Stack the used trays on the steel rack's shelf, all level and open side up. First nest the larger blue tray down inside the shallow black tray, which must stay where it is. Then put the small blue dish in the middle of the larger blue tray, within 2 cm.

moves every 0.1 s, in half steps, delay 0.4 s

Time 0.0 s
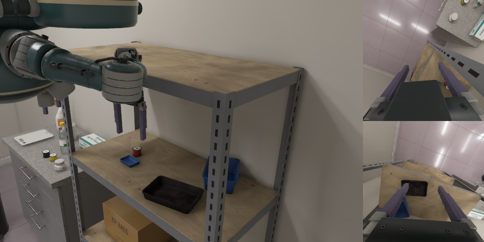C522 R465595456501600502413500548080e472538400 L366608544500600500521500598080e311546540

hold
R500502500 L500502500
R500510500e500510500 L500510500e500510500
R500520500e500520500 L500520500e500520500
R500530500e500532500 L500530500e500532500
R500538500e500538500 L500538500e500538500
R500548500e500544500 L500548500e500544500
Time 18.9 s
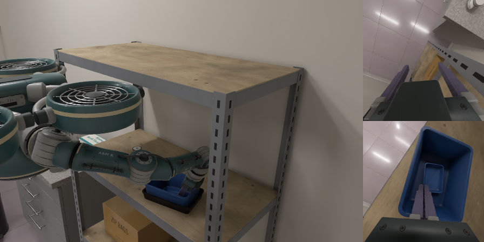C522 R502667476465589529532482593002e475607430 L366668544500600500521500598080e311606540

hold
hold
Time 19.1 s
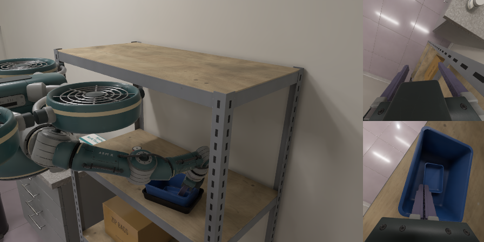C522 R502667476464589529531482593002e475607430 L366668544500600500521500598080e311606540

R502486499
R505462496
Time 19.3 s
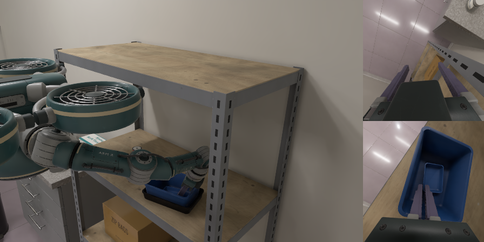C522 R502667476464589529531482593014e475607431 L366668544500600500521500598080e311606540

R505434490502504499500
R504414480502506499500
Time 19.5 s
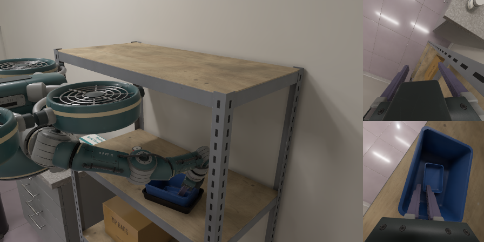C522 R502667476464589529531482593014e475607431 L366668544500600500521500598080e311606540

R492422463502506499540
R471454442502508499540e495482401
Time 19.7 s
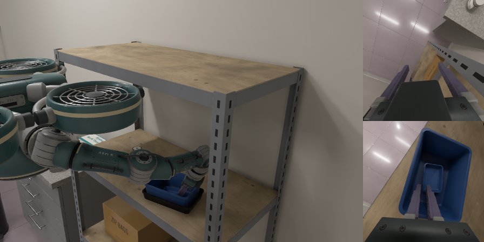C522 R502664475464589529531482593014e476606430 L366668544500600500521500598080e311606540

R452484423501510502540e480488378
R446496419499512503540e468476382
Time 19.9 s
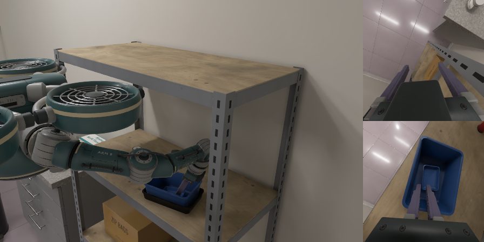C522 R503658474465589530533482593014e476605428 L366668544500600500521500598080e311606540

R448496422499512503540e462464397
R458498436499510503540
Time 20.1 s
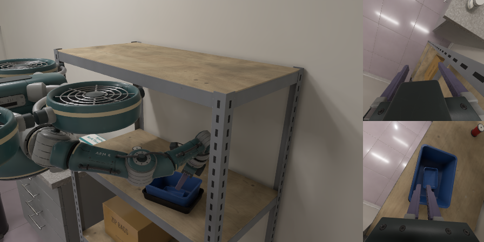C522 R502650470467589531535481592014e477602422 L366668544500600500521500598080e311606540

R473500454499508504538
R489502478
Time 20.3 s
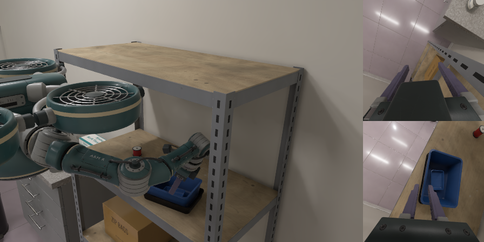C522 R495649460469589533540481590033e473599402 L366668544500600500521500598080e311606540

R496502493
R500500500500500500500
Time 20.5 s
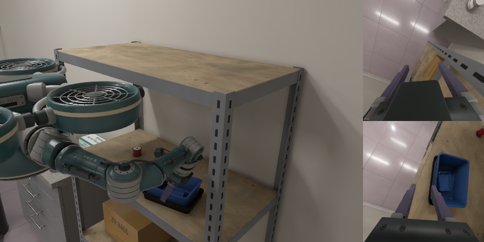C522 R490648452470589533543482588051e469595393 L366668544500600500521500598080e311606540

R500500500
hold
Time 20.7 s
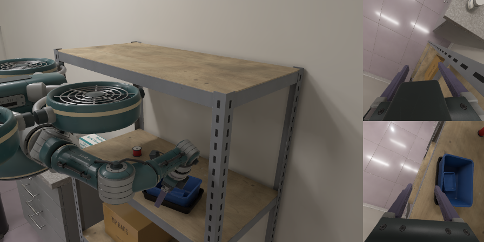C522 R489648450469589534545482588065e468594391 L366668544500600500521500598080e311606540

hold
hold
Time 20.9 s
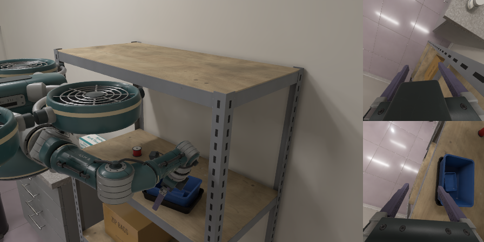C522 R489649450469589534545482588080e467593391 L366668544500600500521500598080e311606540

hold
hold
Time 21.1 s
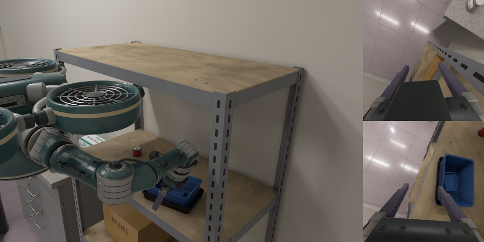C522 R489648450469589534545482587080e467593391 L366668544500600500521500598080e311606540

hold
hold
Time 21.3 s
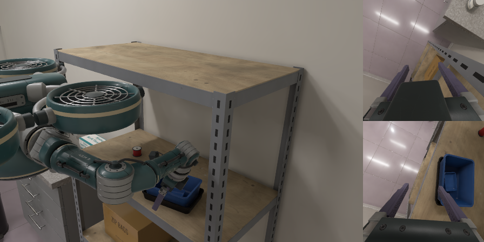C522 R489648450469589534545482587080e467593391 L366668544500600500521500598080e311606540

hold
hold
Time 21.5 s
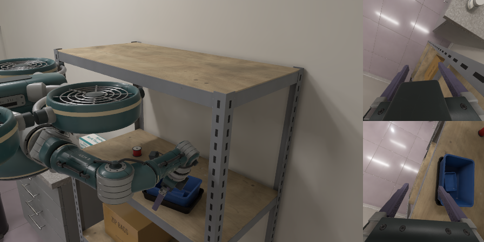C522 R489649450469589534545482588080e467593391 L366668544500600500521500598080e311606540

hold
hold
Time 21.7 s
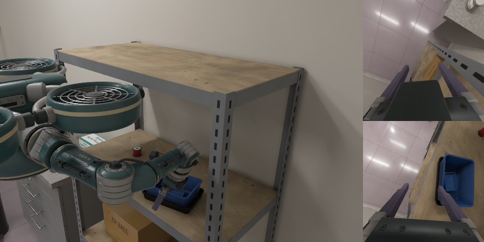C522 R489649450469589534545482588080e467593391 L366668544500600500521500598080e311606540

done
